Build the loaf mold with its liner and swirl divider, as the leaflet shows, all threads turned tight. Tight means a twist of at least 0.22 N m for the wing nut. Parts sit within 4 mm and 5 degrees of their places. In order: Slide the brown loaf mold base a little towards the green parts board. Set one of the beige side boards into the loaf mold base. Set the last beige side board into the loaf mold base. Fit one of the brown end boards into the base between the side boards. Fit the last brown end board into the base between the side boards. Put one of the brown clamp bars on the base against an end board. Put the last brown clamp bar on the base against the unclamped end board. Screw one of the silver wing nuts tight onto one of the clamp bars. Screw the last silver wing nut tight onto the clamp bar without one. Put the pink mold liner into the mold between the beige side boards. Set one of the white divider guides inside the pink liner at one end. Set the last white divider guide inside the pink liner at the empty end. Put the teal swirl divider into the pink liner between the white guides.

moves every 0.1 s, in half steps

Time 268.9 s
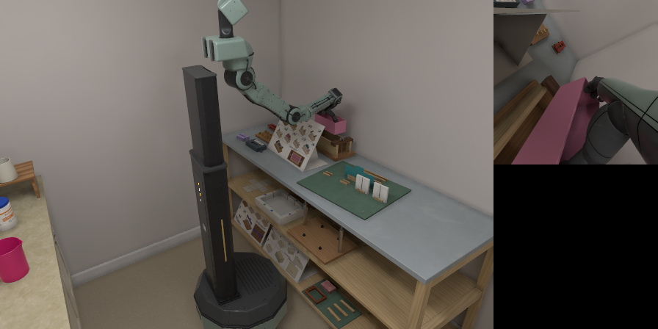C529 R623724798536591521458496591115t520469635i527654628m505654628r484655623e549678712

hold
hold
hold
R500498498
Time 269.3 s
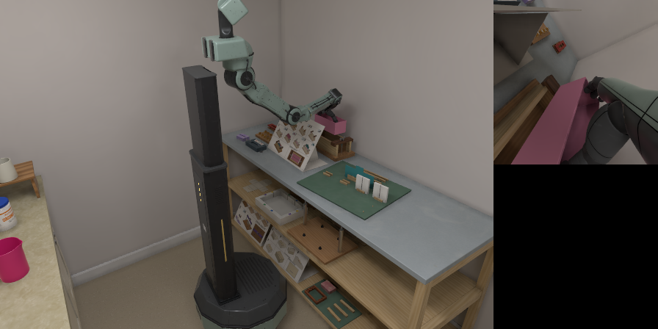C529 R623724798537591521458496591115t520469635i527654628m505654629r484655623e549679712

R500500498
R500506500500500502500i503520483
R500514500498500504500m497525483
R502524500498500504500
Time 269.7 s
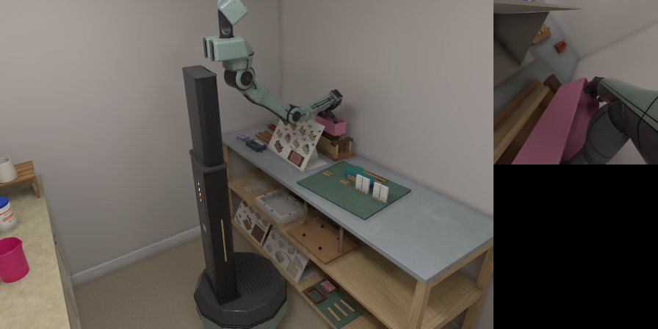C529 R623726798535592520458497591115t520469635i527654628m506654629r484655623e549678713

R500532500
R498536498
R498536498t507465463
R500528498m496525483
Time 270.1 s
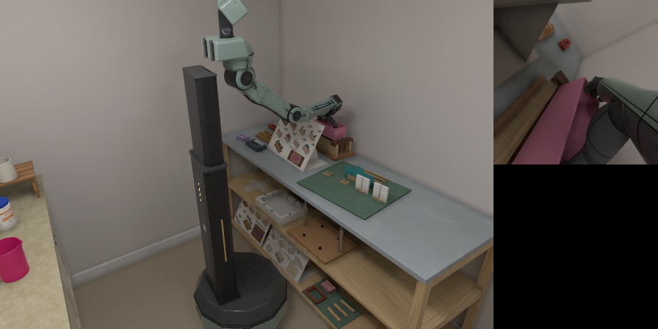C529 R623735798534592519458497591115t520469635i527654628m506654629r484655623e550677713

R500516500
R500510500
R498510500t506465464
Ri502519483m495525483
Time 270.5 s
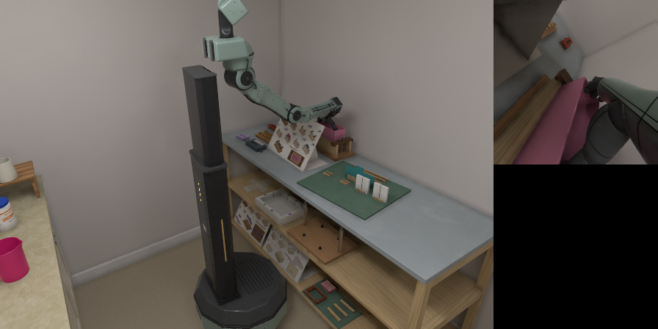C529 R623737798534592520458496591115t520469636i527654628m506654629r484655623e550677713

hold
hold
hold
R500514500
R498528500
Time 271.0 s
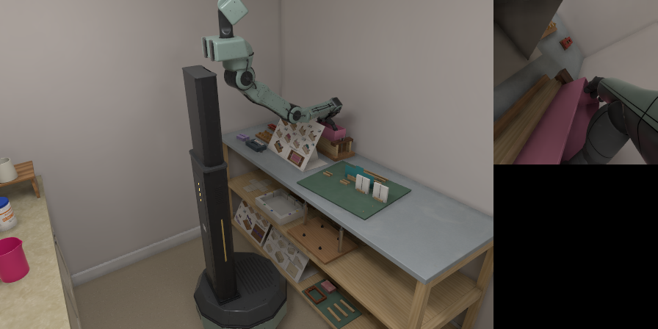C529 R623739798534592520458496591115t520469636i527654628m505654629r484655623e550677713

R498534498502500498500
R498534498
R498534498
R498532500500500498500
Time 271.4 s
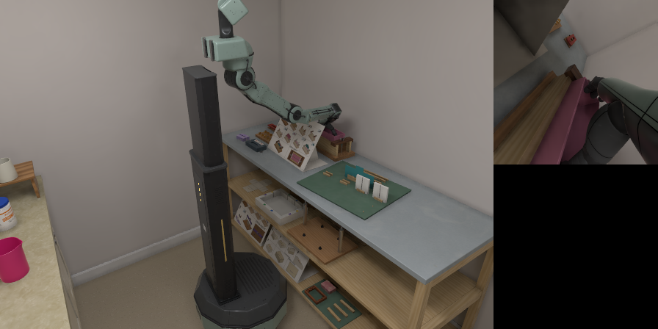C529 R623747798535591520458496591115t520469636i527654628m505654629r484655623e550676713

R500530500
R500524500
R500518500
R498516498
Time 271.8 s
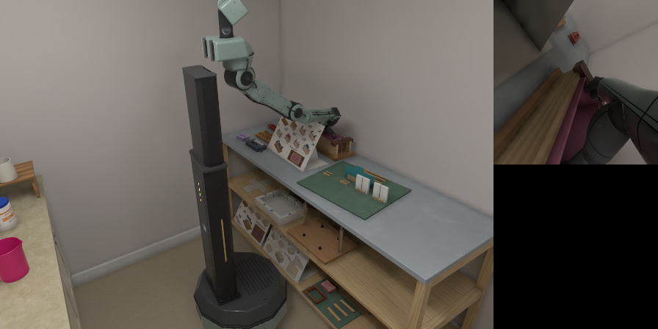C529 R623753798536591520458496591115t520469636i527654628m505654629r484655623e552674714

R500510500
R500506500
R500502500
hold
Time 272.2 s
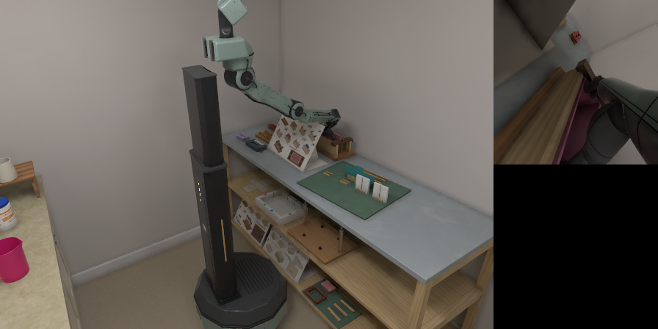C529 R623755798536591521458496591115t520469636i527654628m505654629r484655623e553672715

Rm495525482
hold
Rt506467467i503517486m495523486r500497503
Ri503516487m495522487
R498500502t503478484i502508494m497512494r500499501
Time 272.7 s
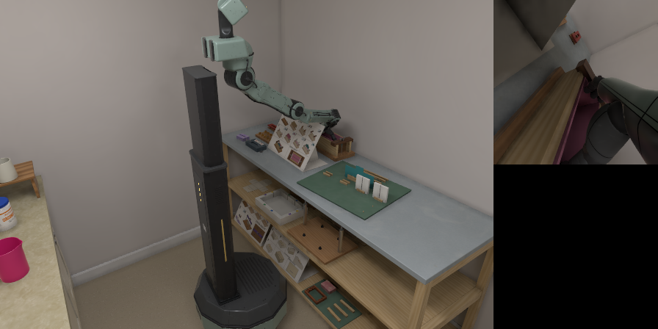C529 R623755798536591521458496591115t520469636i527654628m505654629r484653626e553672715

R498502504t501489494i501498503m499499503r500497503
Rt499497498i500498501m500499500r500497503
R500502502t499508504i500493504m500497501
R500502502t500518509i499489506m500494502
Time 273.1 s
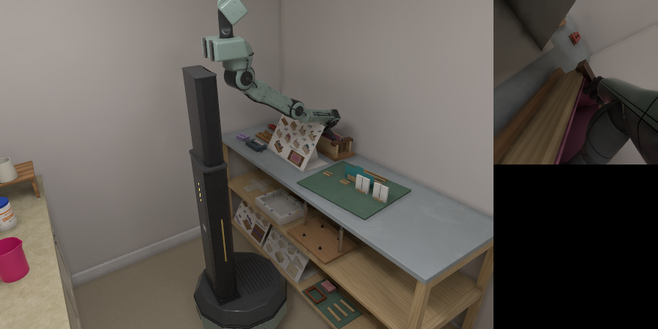C529 R623755798535591521458495590115t520469636i527650630m505651630r484650629e553671715

Rt500515508i500491505
Rt500507504i500496502m500497501r500497502
Rt500513505i500493503m500496502r500497503
Rt499483492i500505499m500502502
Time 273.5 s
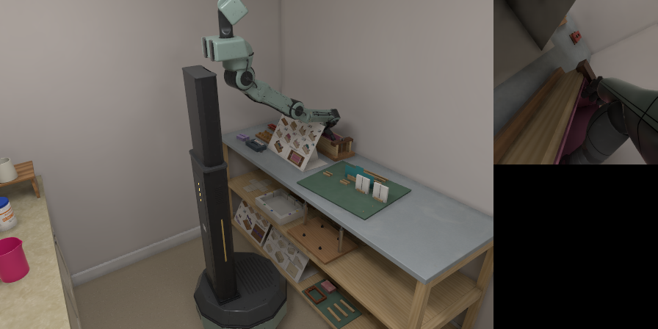C529 R622755799536591520458496591115t520486645i527640636m505645633r484647631e553672716

Rt499484492i500505500m500501503r500496504
Ri500504500m500499503
Rm500498502
Rt500511505i500493503m500496502
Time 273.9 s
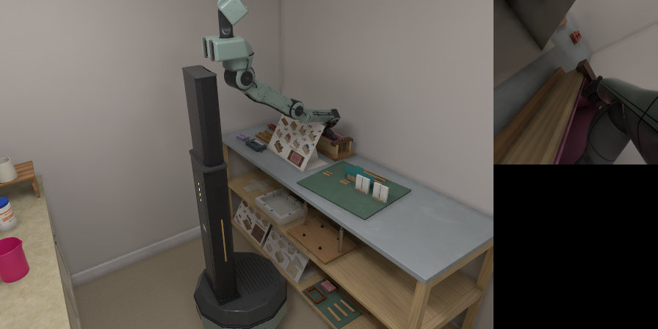C529 R622755799536591520458496591115t519470637i527644636m505645637r484644634e553672716

Rt501499500i500500501m500499501
Rt501502501i501500500
Rt500506502i500497501m500498500
Rt500497498i500500501m500499501
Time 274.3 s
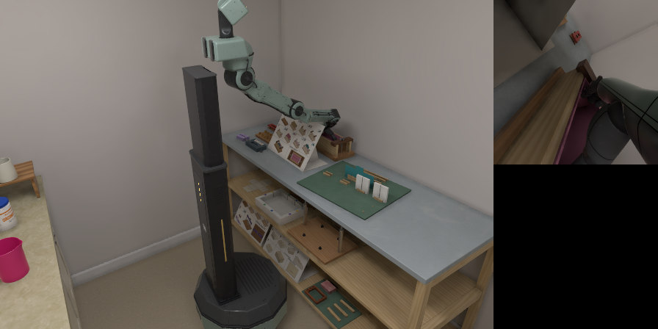C529 R623755799536591520458496591115t520475640i527641638m505643638r484643634e553672716

Rt500494497i500501500
hold
R500496500
R500476500
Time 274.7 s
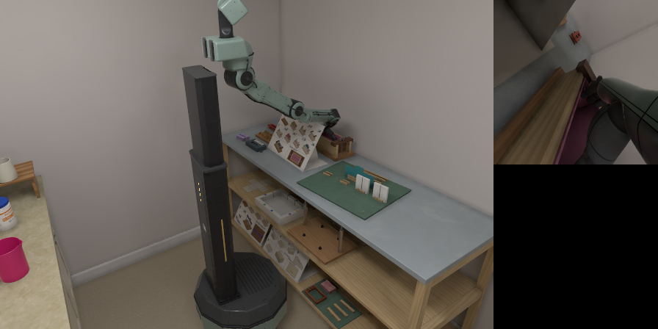C529 R623755799536591520458496591115t519470637i527642638m505643638r484643634e553672715

R500456500
R502446498
R504448498
R514454497500498500500
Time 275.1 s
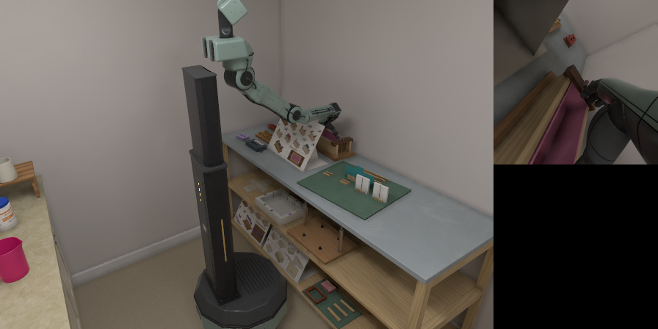C529 R623744798536591521458496591115t519470637i527642638m505643638r484643634e550677713

R523462494500496500500
R533464487500496498500
R540464481500496498500
R543466465500494498500
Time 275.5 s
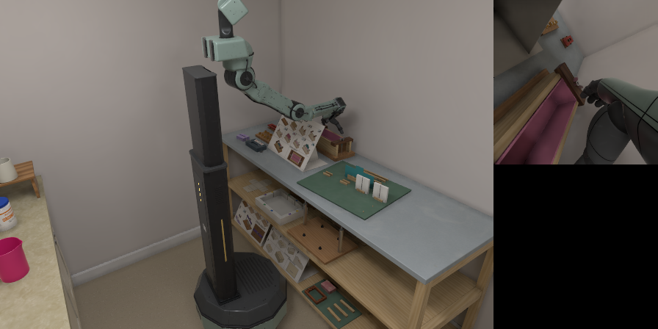C529 R630736796536591522455497589115t519470637i527642638m505643638r484643634e555672713

R546466448500494498500
R540474427500496496500
R529480410
R517492393498500498500
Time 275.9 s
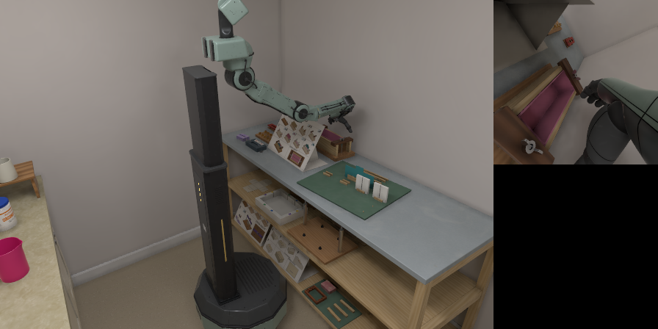C529 R638730780538590523452497588115t519470637i527642638m505643638r484643634e558673705

R512496385498500496500
R508502380
R508504378500500498500
R510506376
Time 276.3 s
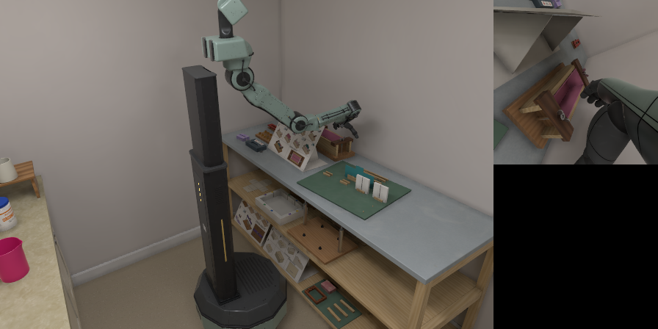C529 R640729754541588524452499588115t519470637i527642638m505643638r484643634e554683690

R514506377498498500500
R518508377498496500500
R522508379
R522512379500498500500
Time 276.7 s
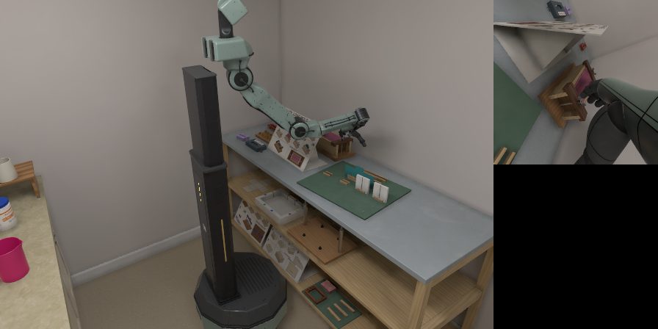C529 R644730727541588524450499587115t519470637i527642638m505643638r484643634e555685678

R524514380500498498500
R522516379498498498500
R518516381498498498500
R508510378498498498500
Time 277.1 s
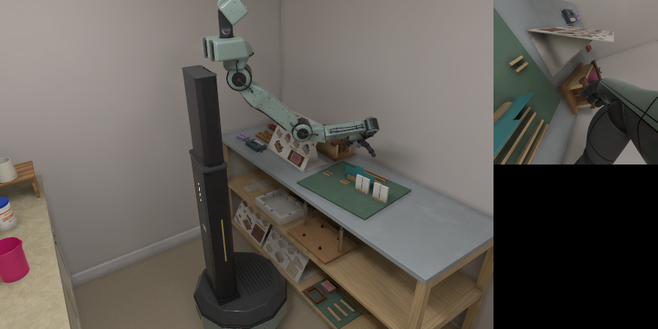C529 R648734700542587526448500585115t519470637i527642638m505643638r484643634e559682665

R498502377498496498500
R484496380500494500500
R473490383500492502500
R466496397498490504500
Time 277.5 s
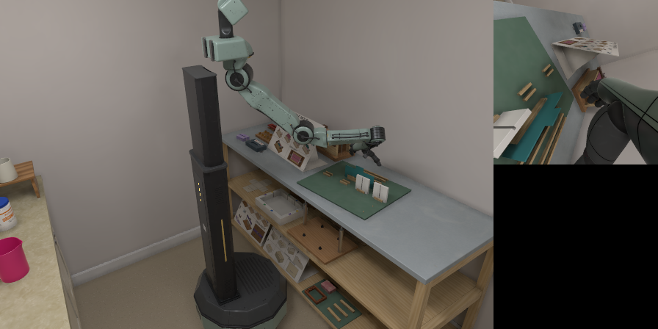C529 R645733673541587529444499583115t519470637i527642638m505643638r484643634e559680652

R465508415498490504500
R476522446498494504500
R488528477
R496520496498498502500
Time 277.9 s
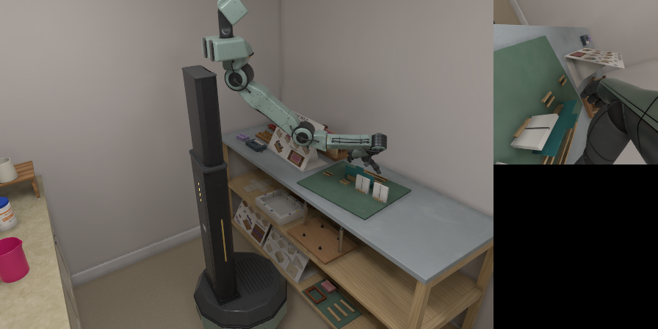C529 R640737660538587530440499580115t519470637i527642638m505643638r484643635e558679646

hold
hold
hold
hold
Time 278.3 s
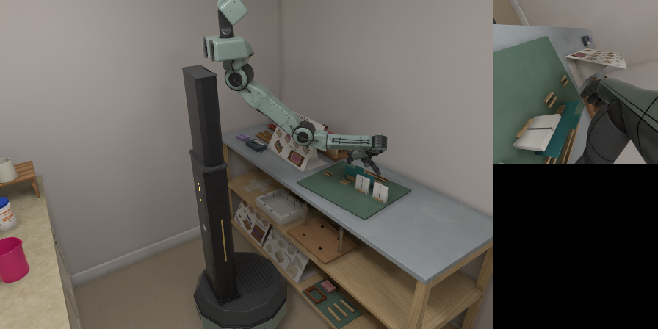C529 R640737660538588530439499579115t519470637i527642638m505643638r484643635e558679646

Rt501501501i499498502m500493502r500499500
Rt501506505i497493506m500461502r499476506
Rt501511508i494487509m501426482r500431495
Rt497515508i494485508m502426459r502416466
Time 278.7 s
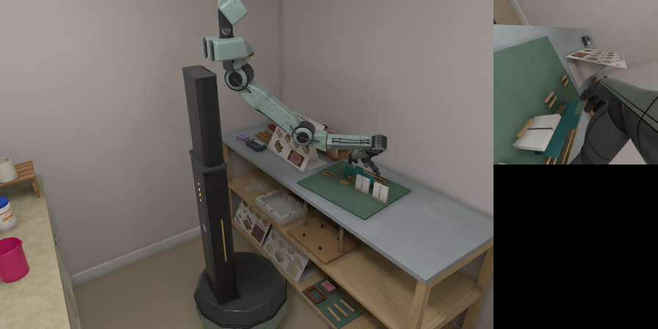C529 R640737660538588530439499579115t520475642i524636643m505598638r483611640e558679646

Rt501512506i496489505m503455457r503438447
Rt500507503r503476456
Rm501496491r501494477
Rm500498493r500498490
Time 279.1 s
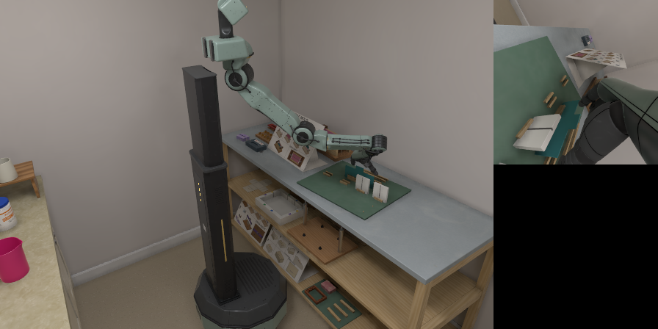C529 R640737660538588530439499580084t519487647i520625648m508554596r486549584e558679646

Rt500502501i499494502m500499494
Rt500505501i499491501r500500498
Rt500508501i500489501
Rt500510501i500495500
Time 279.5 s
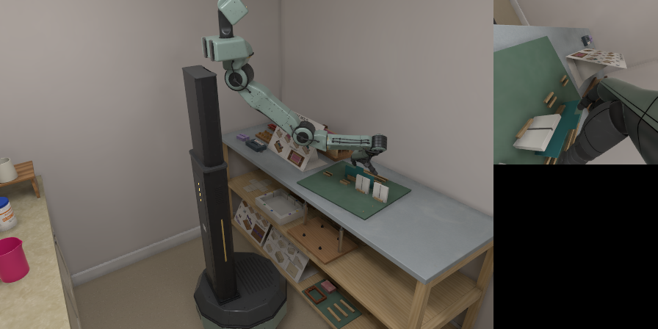C529 R640737660538588530439499579074t519491648i519615650m508553590r486548580e558679646

Rt500510501i500496500
Ri500497500
Rt500501500
Rt500507501i501485501m500500498r500500498
